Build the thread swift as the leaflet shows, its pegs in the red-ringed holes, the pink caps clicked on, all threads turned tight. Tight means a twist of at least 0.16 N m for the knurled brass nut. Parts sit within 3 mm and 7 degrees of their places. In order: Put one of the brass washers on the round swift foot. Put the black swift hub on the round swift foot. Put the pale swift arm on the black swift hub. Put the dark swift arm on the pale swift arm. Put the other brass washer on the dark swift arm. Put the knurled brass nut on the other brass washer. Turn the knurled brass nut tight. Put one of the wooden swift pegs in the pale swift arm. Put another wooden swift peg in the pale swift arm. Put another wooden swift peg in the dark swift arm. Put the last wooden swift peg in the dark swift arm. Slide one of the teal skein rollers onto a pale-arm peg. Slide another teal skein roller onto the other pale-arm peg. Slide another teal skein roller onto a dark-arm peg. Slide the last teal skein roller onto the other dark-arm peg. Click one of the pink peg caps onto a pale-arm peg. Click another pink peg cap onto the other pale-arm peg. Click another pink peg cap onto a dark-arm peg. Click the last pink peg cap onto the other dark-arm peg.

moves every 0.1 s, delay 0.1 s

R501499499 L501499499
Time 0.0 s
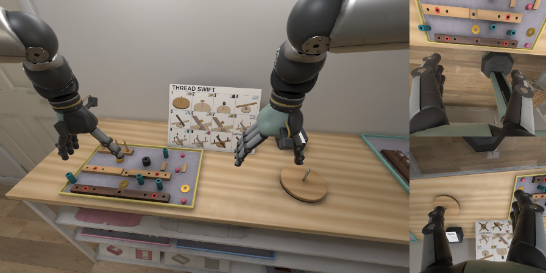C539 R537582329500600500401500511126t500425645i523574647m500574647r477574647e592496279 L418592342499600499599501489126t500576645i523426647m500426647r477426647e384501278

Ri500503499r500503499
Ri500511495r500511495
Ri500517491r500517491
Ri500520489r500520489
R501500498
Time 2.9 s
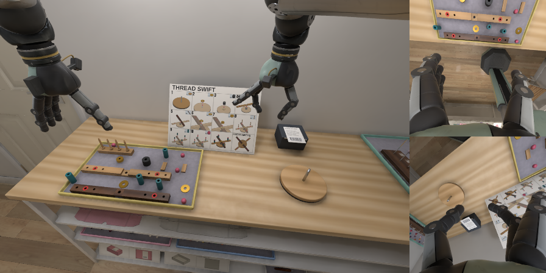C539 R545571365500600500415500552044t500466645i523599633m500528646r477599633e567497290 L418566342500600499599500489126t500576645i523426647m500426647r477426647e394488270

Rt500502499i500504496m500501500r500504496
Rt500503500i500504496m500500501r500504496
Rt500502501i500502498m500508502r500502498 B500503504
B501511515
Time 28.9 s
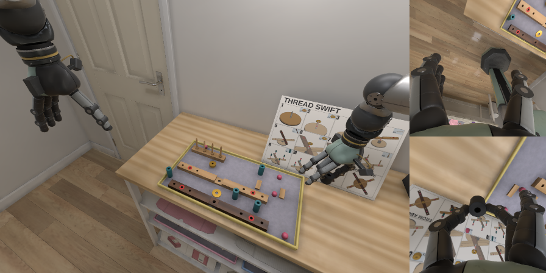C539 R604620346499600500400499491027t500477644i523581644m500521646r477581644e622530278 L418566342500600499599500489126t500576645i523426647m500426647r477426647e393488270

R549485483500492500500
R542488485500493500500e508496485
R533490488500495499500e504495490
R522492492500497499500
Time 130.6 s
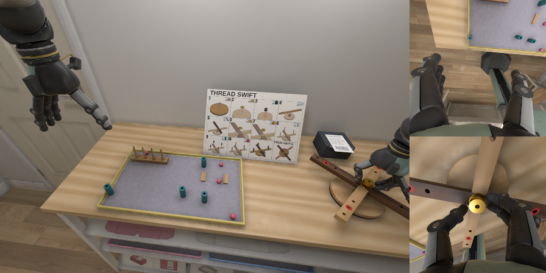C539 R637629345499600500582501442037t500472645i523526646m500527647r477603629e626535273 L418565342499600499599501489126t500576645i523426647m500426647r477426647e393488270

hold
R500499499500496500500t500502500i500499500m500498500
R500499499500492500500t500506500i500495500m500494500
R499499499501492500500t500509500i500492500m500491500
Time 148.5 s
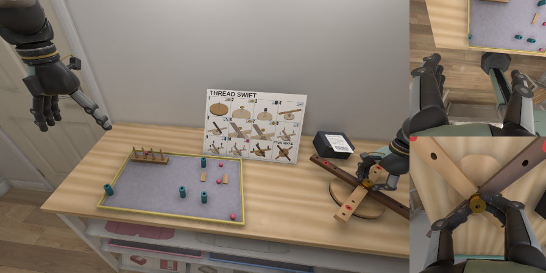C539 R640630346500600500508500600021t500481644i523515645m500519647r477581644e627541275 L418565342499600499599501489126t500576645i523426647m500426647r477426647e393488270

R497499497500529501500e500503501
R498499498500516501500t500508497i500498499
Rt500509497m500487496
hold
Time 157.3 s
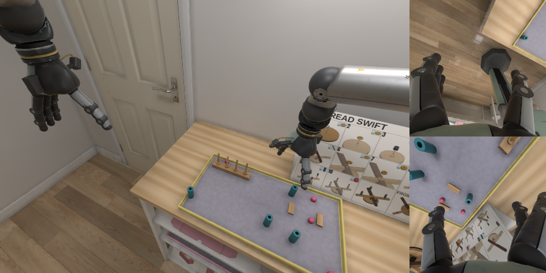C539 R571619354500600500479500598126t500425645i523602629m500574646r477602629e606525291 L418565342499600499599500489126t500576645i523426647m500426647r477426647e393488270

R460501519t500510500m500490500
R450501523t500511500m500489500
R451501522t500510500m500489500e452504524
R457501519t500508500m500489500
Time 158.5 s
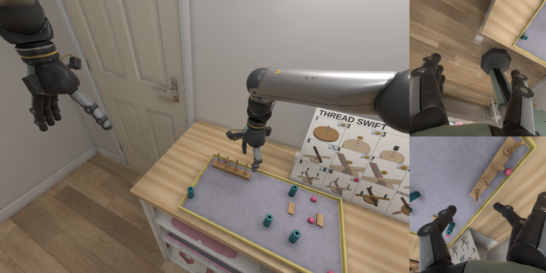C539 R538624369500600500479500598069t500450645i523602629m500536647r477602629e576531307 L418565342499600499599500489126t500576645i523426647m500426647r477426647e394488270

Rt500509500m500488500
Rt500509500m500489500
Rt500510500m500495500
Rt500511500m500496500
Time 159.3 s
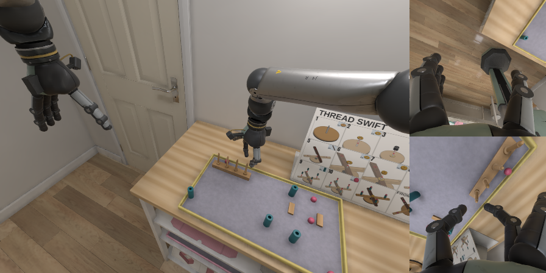C539 R539624369500600500479500598030t500471645i523602629m500519647r477602629e576531307 L418565342500600499599500489126t500576645i523426647m500426647r477426647e394488270

Rt500502500i500500499m500499500r500500499
Rt500504500m500501500r500500499
Rt500504499i500499500m500497499r500499500
R501500498t500501500i500501499m500502500r500501499
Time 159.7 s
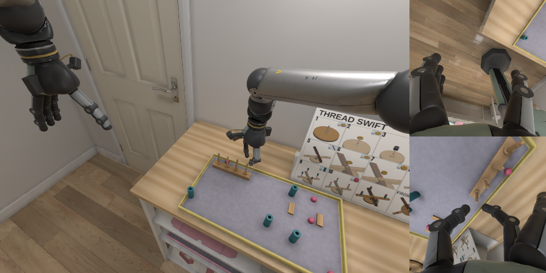C539 R539624369500600500479500598022t500476645i523601630m500516646r477601630e576531307 L418565342500600499599500489126t500576645i523426647m500426647r477426647e394488270

R500507498t500502500r500501500
R500516498r500500501
R500521498m500502501r500500501
R500523498
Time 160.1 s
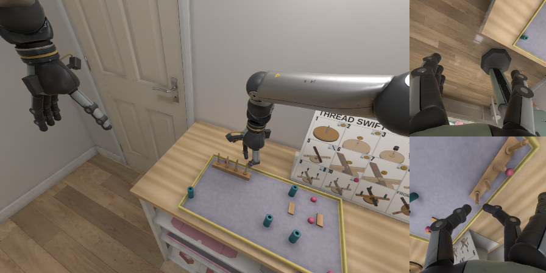C539 R539628369500600500479500598021t500479645i523602629m500517646r477603629e576533308 L418565342500600499599500489126t500576645i523426647m500426647r477426647e394488270

R501522498
R501518499
R501512499e496506502
R501508499r500501499
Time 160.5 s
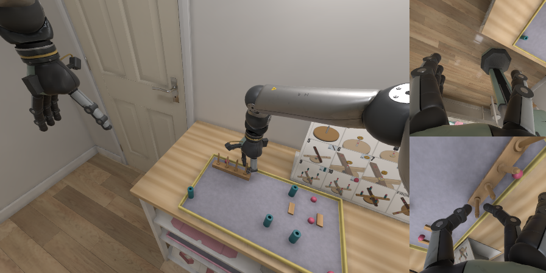C539 R538638369499600500479500598021t500480645i523602629m500518647r477602630e576539309 L418565342500600499599500489126t500576645i523426647m500426647r477426647e394488270

hold
R501501498
hold
hold
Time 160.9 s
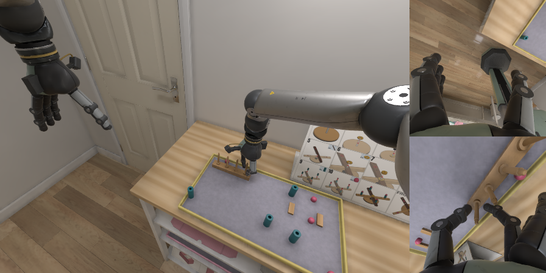C539 R538640369500600500479500598021t500480645i523602629m500518647r477601630e576539309 L418565342500600499599500489126t500576645i523426647m500426647r477426647e394488270

R501500499t500501500m500498500
Rt500505500m500495500
Rm500495500
Rm500495500
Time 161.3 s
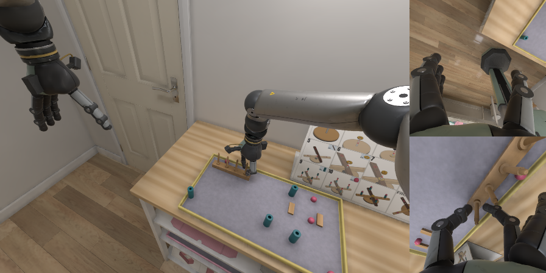C539 R538640369499600500479500598017t500482645i523602629m500516647r477601630e576540309 L418565342500600499599500489126t500576645i523426647m500426647r477426647e394488270

R501500498t500505500m500495500
Rt500504500m500495500
Rt500504500m500495500
Rt500505500m500495500
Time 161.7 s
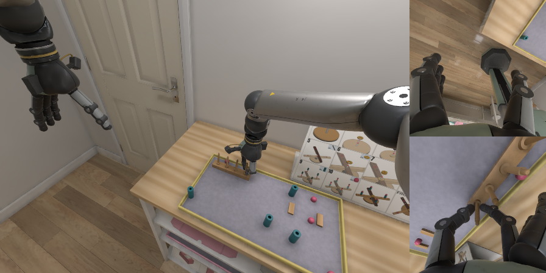C539 R538640369499600500479500598006t500487645i523602629m500510647r477601630e576540309 L418565342500600499599500489126t500576645i523426647m500426647r477426647e394488270

Rt500502499m500496498
R501498499t500507497i500499502m500487494r500499501
R501491499t500513493i500496503m500479488r500496503
R501484499t500515492i500494505m500477487r500493506
R501480498t500515493i500494505m500477488r500493506
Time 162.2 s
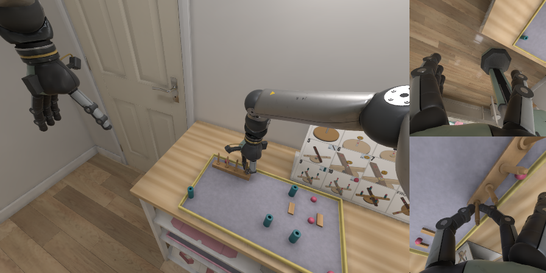C539 R538639369500600500479500598003t500488644i523602630m500508646r477600632e576539309 L418565342500600499599500489126t500576645i523426647m500426647r477426647e394488270

R504480497500499500500i500494505r500494505
R513484496500495500500i500494505r500494504
R523488494500490501500i500493505r500495503
R537488491500484501500t500509496i500493504m500484492e526486488
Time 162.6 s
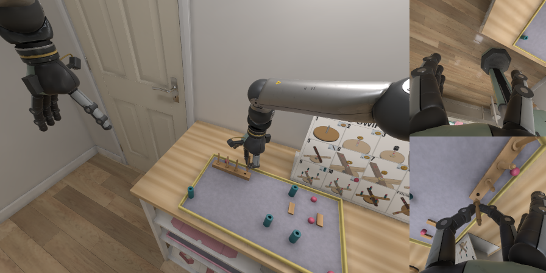C539 R541631368500600500475499597002t500489644i523594636m500508646r477592638e579534307 L418565342500600499599500489126t500576645i523426647m500426647r477426647e394488270

R548486489501480501500t500508497i500493504m500486494e533483483
R554484487501477501500t500509496i500493504m500484492r500503498e535484480
R556484486501476501500t500511495i500493504m500481491e536489478
R556483486501475501500t500513494i500493504m500479489e535493477
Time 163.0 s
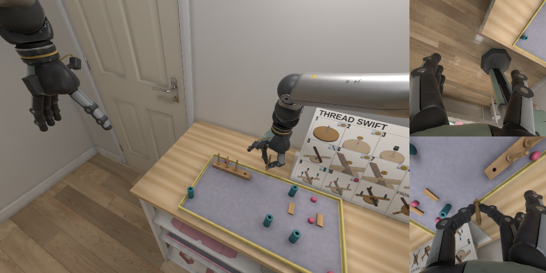C539 R560626364498600501448498586002t500488644i523586641m500508646r477584643e593527300 L418565342500600499599500489126t500576645i523426647m500426647r477426647e394488270

R557484487501475501500t500514494i500493503m500477488
R555484488501476500500e527495478
R551485487501477500500e523498481
R544486489501480500500
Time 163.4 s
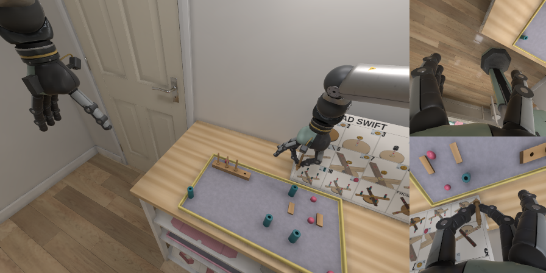C539 R584619359496600502421495561002t500489644i523578645m500508646r477585642e608524289 L418565342499600499599500489126t500576645i523426647m500426647r477426647e394488270

R535489491501484500500
R524492494500489500500
R515495496500494500500
R506497498500497499500t500512495m500481490
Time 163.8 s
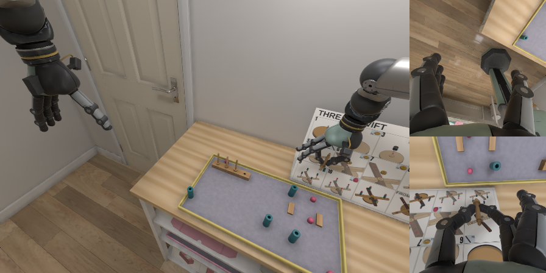C539 R600614356495600502408494539002t500489644i523577645m500508646r477585642e615523282 L418565342499600499599501489126t500576645i523426647m500426647r477426647e393488270

Rt500507497i500499501m500487494r500503498
Rt500506498m500490496
hold
Ri500501500
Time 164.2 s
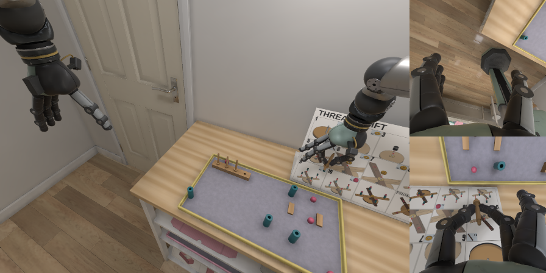C539 R602614356495600502407495537002t500488644i523577645m500508646r477585642e615522281 L418565342499600499599500489126t500576645i523426647m500426647r477426647e393488270

Ri500501500m500489495
R499499499
hold
R499499499
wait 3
B500493495
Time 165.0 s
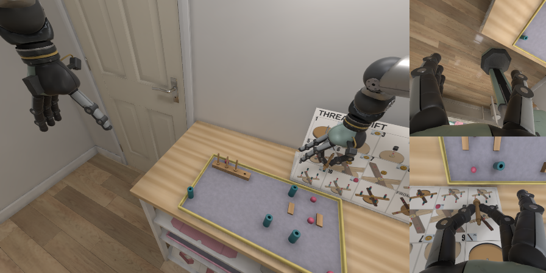C539 R602614356495600502407495537003t500488645i523578645m500509647r477586642e615522282 L418565342499600499599500489126t500576645i523426647m500426647r477426647e393488270

B500481485
B499468474
B498457465
B498448457
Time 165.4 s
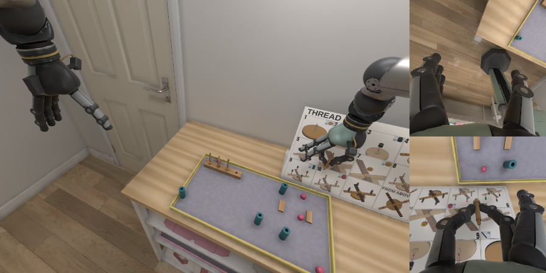C539 R603613355496600502407496537003t500488645i523578645m500509647r477586642e618522281 L419566342500600499599500489126t500576645i523426647m500426647r477426647e396488270

R502500498501500501500 B497442452
B497439450
R498498498 B497439450
B497442452
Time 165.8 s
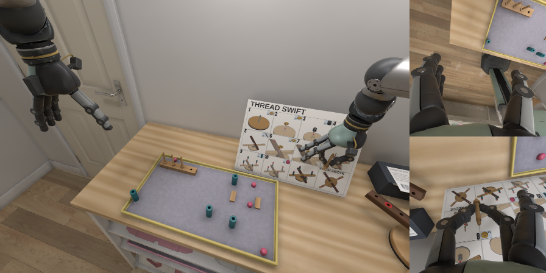C539 R602614355495600502407495537003t500488645i523578645m500509647r477586642e615522281 L418565342499600499599501489126t500576645i523426647m500426647r477426647e393488269

B497448457
B498457464
B499467473
B500480483
